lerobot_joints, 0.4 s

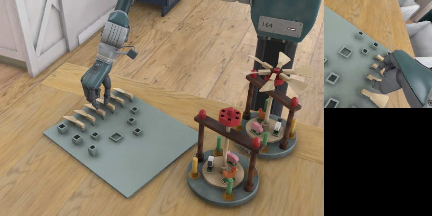R joints 106 98 -124 110 -122 43 -133, 441 -457 66, 2 8 -100, 95 -32 -1, 10, tips 15 29 124, 15 64 126, 7 43 74, -10 40 66, -21 39 60. Torso joints 639. Base. Camera 1322 143 869, -72 -32 -62, -40 92 0
{"j1.pos": 106.1, "j2.pos": 98.4, "j3.pos": -124.2, "j4.pos": 110.4, "j5.pos": -122.3, "j6.pos": 42.7, "j7.pos": -132.7, "grip.pos": 10, "thumb_x.pos": 15.2, "thumb_y.pos": 29.0, "thumb_z.pos": 124.4, "index_x.pos": 15.0, "index_y.pos": 64.3, "index_z.pos": 125.7, "middle_x.pos": 6.5, "middle_y.pos": 43.3, "middle_z.pos": 74.1, "ring_x.pos": -10.4, "ring_y.pos": 40.5, "ring_z.pos": 66.3, "little_x.pos": -21.1, "little_y.pos": 38.9, "little_z.pos": 59.6, "t1.pos": 639.1, "forward.pos": 0.0, "left.pos": 0.0, "turn_left.pos": 0.0}

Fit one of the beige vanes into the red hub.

{"j1.pos": 105.2, "j2.pos": 97.4, "j3.pos": -125.2, "j4.pos": 109.8, "j5.pos": -123.9, "j6.pos": 41.0, "j7.pos": -130.7, "grip.pos": 10, "thumb_x.pos": 15.2, "thumb_y.pos": 29.0, "thumb_z.pos": 124.5, "index_x.pos": 14.6, "index_y.pos": 64.3, "index_z.pos": 125.7, "middle_x.pos": 6.5, "middle_y.pos": 43.4, "middle_z.pos": 74.3, "ring_x.pos": -10.6, "ring_y.pos": 40.5, "ring_z.pos": 66.3, "little_x.pos": -21.4, "little_y.pos": 38.9, "little_z.pos": 59.8, "t1.pos": 639.1, "forward.pos": -0.1, "left.pos": -0.1, "turn_left.pos": 0.0}
